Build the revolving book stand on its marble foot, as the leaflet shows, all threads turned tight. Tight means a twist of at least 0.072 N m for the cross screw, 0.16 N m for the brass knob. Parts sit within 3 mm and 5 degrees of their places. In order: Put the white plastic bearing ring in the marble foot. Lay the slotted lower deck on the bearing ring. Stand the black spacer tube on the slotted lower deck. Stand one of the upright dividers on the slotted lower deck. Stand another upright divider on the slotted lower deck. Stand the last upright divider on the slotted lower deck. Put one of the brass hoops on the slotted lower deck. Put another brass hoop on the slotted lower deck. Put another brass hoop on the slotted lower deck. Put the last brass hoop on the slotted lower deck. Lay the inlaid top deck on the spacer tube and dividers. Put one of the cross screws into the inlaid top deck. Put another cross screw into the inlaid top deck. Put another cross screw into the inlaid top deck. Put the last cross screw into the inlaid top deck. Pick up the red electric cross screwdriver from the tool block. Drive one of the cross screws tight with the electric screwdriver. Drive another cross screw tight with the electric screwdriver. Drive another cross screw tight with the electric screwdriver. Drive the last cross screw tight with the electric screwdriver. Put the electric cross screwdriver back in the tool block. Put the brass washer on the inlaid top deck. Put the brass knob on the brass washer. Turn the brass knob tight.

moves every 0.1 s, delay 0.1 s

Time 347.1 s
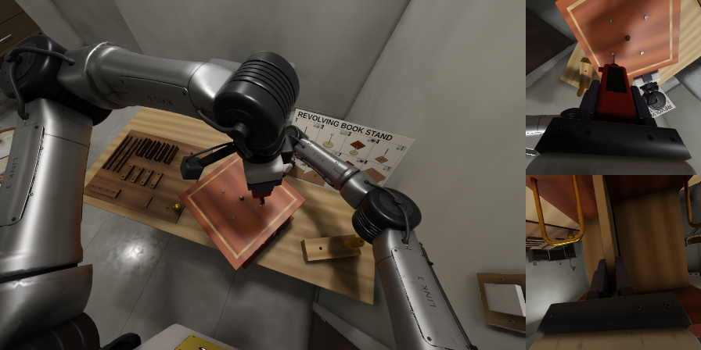C563 R499645316442558443570500428012e566598274 L499579289500600500480500598042e423547314 E517563

L500489501
L498479505
L495470512e492484495
L486472527e479479490
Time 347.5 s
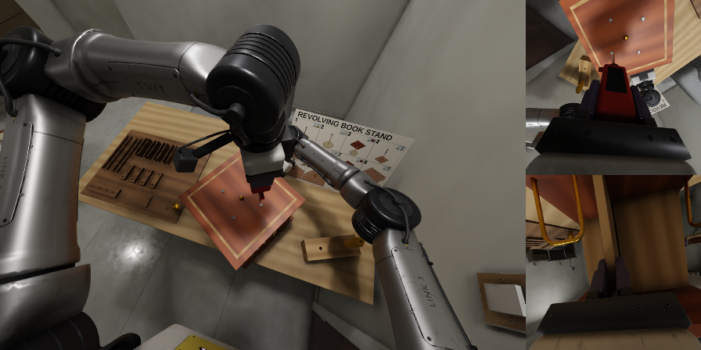C563 R499645316442558443570500428012e566598274 L498571291500600500479500598042e421542312 E517563

L479483539e471489491
L482504536500499500500e477507497
L489522527e485516501
R500500500 L495526515e492516502
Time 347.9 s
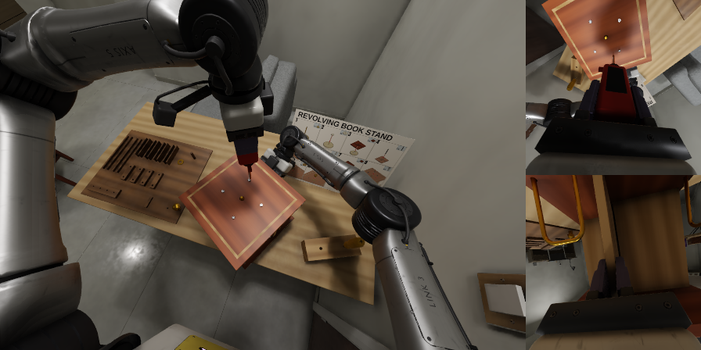C563 R499645316442558443570500429012e566598274 L491572306500600500478500597042e412543310 E517563

L498520506e496512502
L500510502e498505501
hold
hold
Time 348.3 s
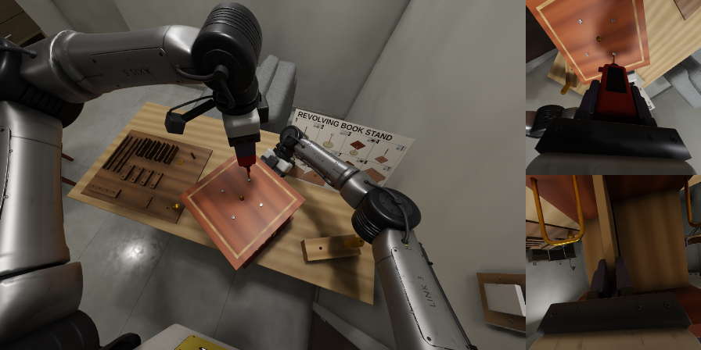C563 R499645316442558443570500429012e566598274 L491577307500600500478500597042e410546311 E517563

hold
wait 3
L499501500
L498503501
L498505501
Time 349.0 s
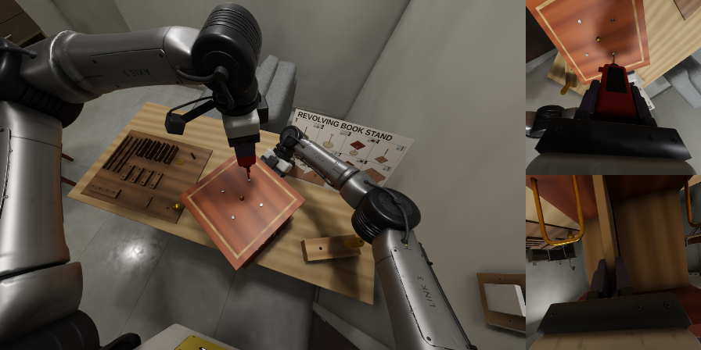C563 R499645316442558443570500429012e566598274 L490578308500600500478500597042e410546311 E517563

L500505501
L500505500
L500505500
L500505500
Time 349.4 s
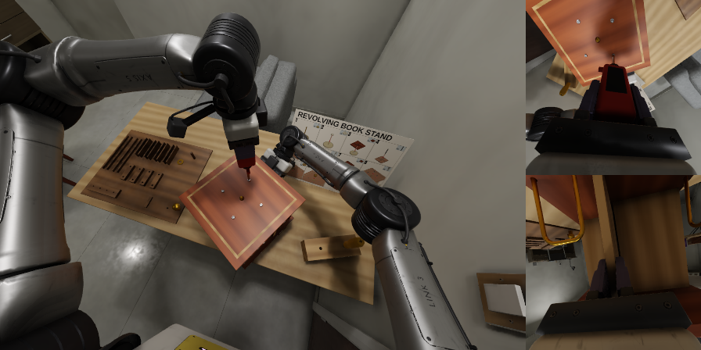C563 R499645316442558443570500429012e566598274 L490580308500600500478500598042e410547311 E517563

hold
hold
hold
hold
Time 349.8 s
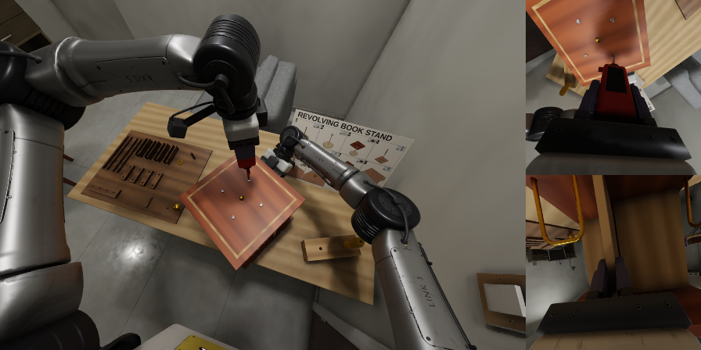C563 R499645316442557443570500429012e566598274 L490580308500600500478500597042e410548311 E517563

hold
hold
hold
L499505499
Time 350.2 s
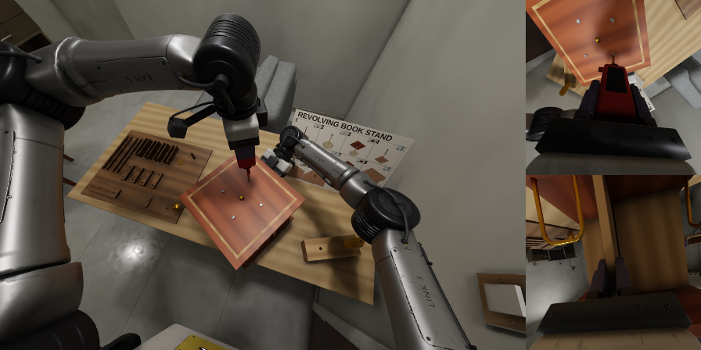C563 R499645316442557443570500429012e566598274 L490580308500600500478500597042e410548311 E517563

hold
L500505500
L500505500
hold
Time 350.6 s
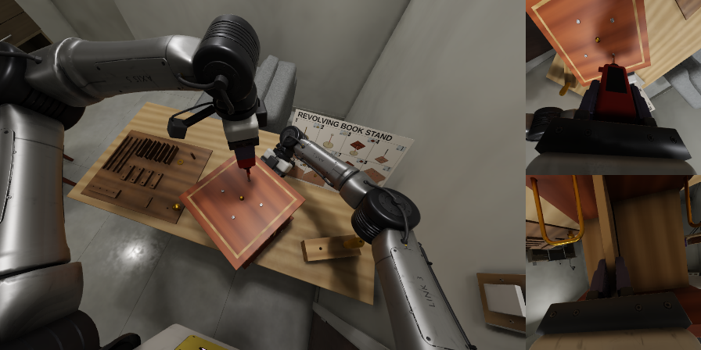C563 R499645316442557443570500429012e566598274 L490580308500600500478500597042e410548311 E517563

hold
hold
hold
hold
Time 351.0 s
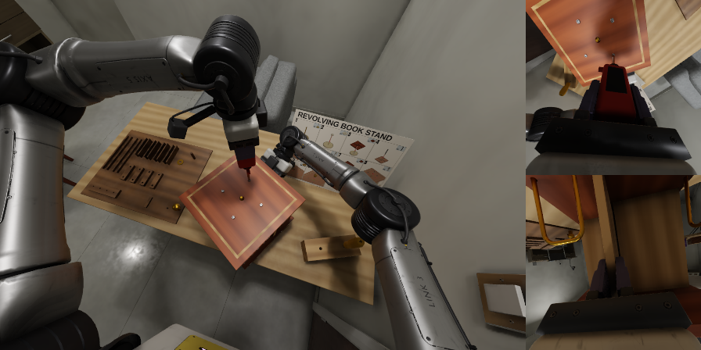C563 R499645316442557443570500429012e566598274 L490580308500600500478500597042e410548311 E517563

L500505500
hold
hold
L499505499
